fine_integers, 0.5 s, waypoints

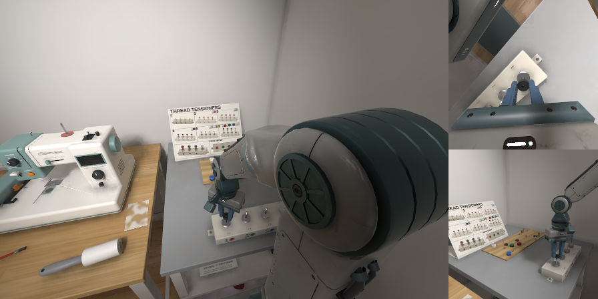R 362 32 96, 0 0 -100, 66 75 0, 24. Base. Camera 9 128 634, 79 -20 -57, -25 -97 0
36184,3166,9617,11074,29391,75,2391,0,0,0

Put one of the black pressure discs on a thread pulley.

36181,3186,6662,11074,29387,80,0,18,0,0
